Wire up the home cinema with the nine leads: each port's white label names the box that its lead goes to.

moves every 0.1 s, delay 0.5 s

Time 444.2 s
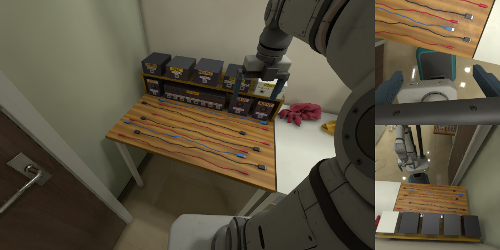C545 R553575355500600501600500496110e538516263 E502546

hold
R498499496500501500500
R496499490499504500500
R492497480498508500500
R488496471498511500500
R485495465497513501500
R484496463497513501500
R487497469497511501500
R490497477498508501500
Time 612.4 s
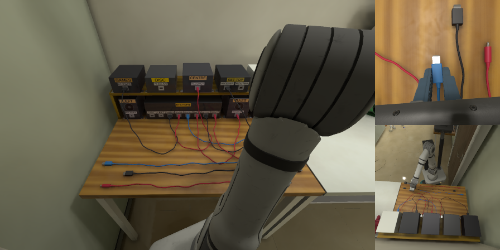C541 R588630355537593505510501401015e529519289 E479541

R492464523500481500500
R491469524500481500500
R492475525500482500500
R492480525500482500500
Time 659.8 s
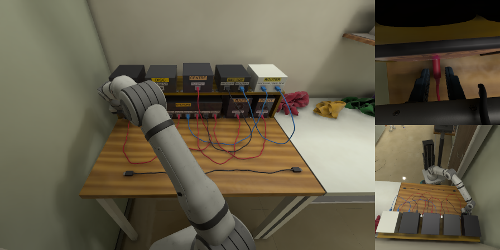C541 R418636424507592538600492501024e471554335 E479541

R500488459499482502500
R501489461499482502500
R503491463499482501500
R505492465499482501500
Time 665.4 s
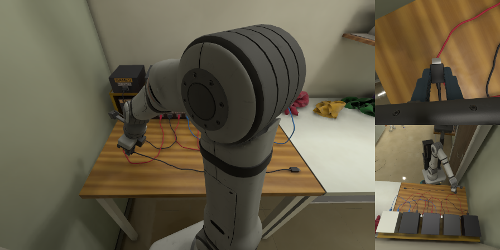C541 R440624356465592514537500593020e511519289 E479541

R505501536500519500500
R505501536501519500500
R505501536501520500500
R505501536501520500500
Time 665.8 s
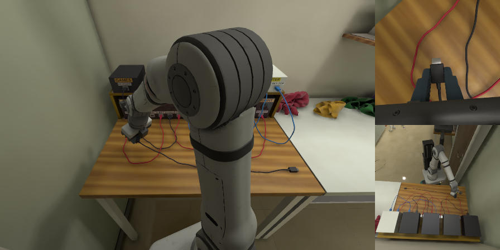C541 R442625373470592524562500578020e506521296 E479541

R505501536500519500500
R505501535500519500500
R505504535501519500500
R504508534501518500500
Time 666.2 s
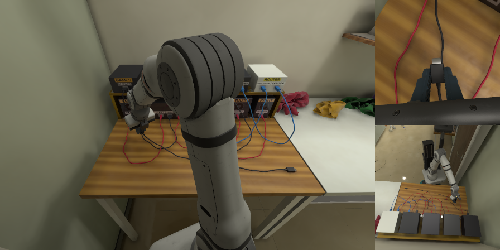C541 R444625388478592531581500558020e502524304 E479541

R503515532500517500500
R502521529500515500500
R501522523501511500500
R501519516501507500500
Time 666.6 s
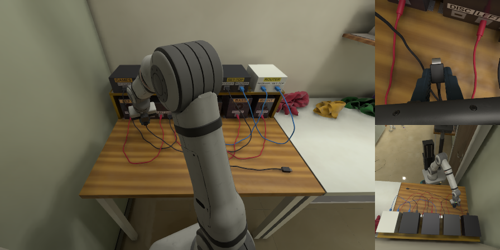C541 R446626403487592536595500532020e498528313 E479541

R501510508
R500503502500501501500
hold
hold
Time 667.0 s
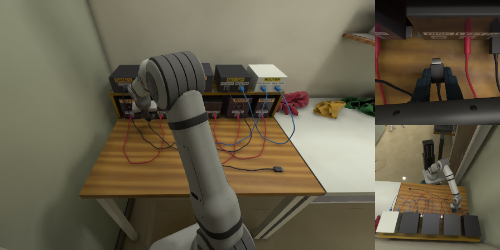C541 R447632417497592538600500508020e492535324 E479541

R500500500
R500500501
R500500504
R500501507
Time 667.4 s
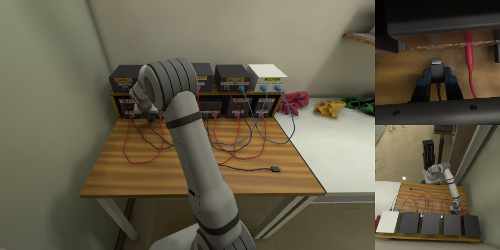C541 R447637422499592539600501501020e490539329 E479541

R500501508
R500500508
R500499507
R500499507
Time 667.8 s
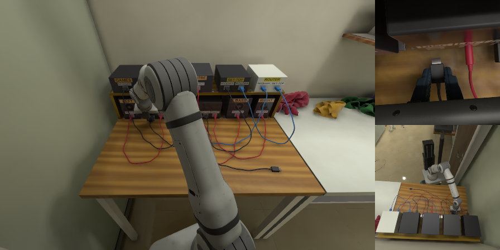C541 R447637422499592539600501501020e490539329 E479541

R500500507
R500500508
R500500511
R500500514
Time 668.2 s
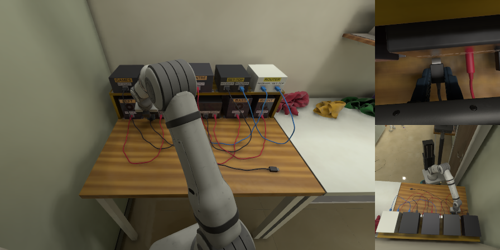C541 R447637425499592539600501501020e490541331 E479541

R500500514
hold
R500500507503500500500
R500500503
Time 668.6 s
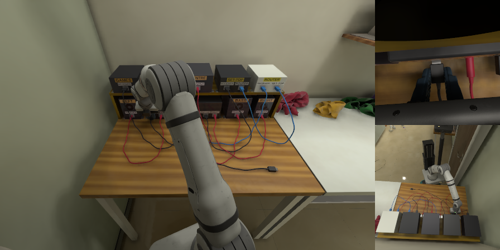C541 R447637427499593537600501501020e489542333 E479541

R500500501
R500500499
hold
hold
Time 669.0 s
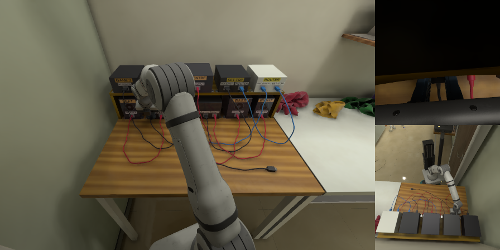C541 R447637429499593537600501501020e489543335 E479541

R500500500
R500500502500500500513
hold
hold
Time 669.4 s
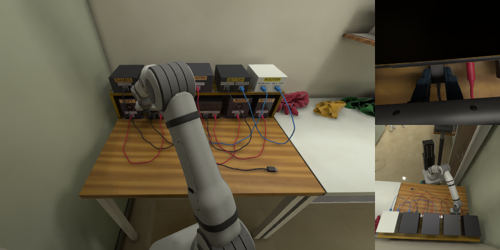C541 R447637428499592539600501501020e489542333 E479541

hold
hold
hold
hold
hold
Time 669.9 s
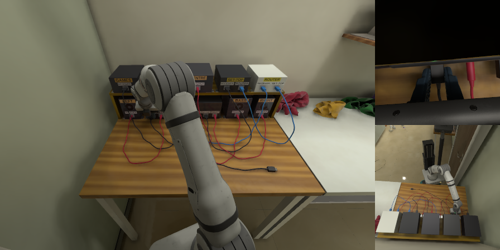C541 R447637428499592539600501501025e489542333 E479541

R500496491
R501492481
R501483472
R500475468
R500464468500501500500
R501456471499503500500
